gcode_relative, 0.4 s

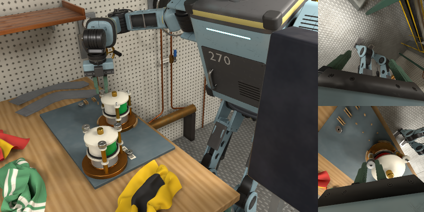R 420 -380 948, 0 0 -100, -83 55 0, 24. L 153 221 708, 8 -29 -95, 37 -88 30, 110. Base. Camera 976 542 1487, -59 -63 -51, -72 69 -3

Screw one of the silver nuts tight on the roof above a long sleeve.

T1 G91 G1 X0.0 Y0.0 Z0.0 A0.0 B0.0 C4.1 S38.7
